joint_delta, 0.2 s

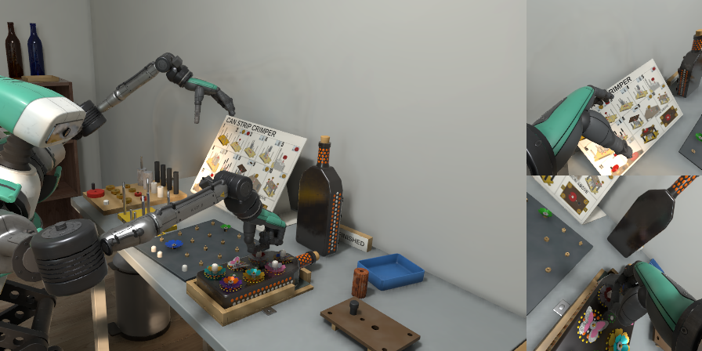R joints 129 59 -97 90 98 -60 2, 662 -244 71, 2 1 -100, 87 49 2, 0, tips 17 41 104, 20 51 106, 7 44 67, -10 41 59, -21 40 54. L joints 141 55 -81 80 92 -74 35, 663 266 297, 20 -31 -93, -98 -4 -20, 96, tips 15 12 123, 21 -106 124, 4 -106 125, -13 -107 122, -28 -104 102. Torso joints 77. Base. Camera 354 -1146 555, 31 90 -30, 95 -31 4

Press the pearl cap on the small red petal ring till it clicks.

R494498496499498501500500t506528477i507475477m500500497r500501498l500500499 L502495500493500499498500 T499 B500500500
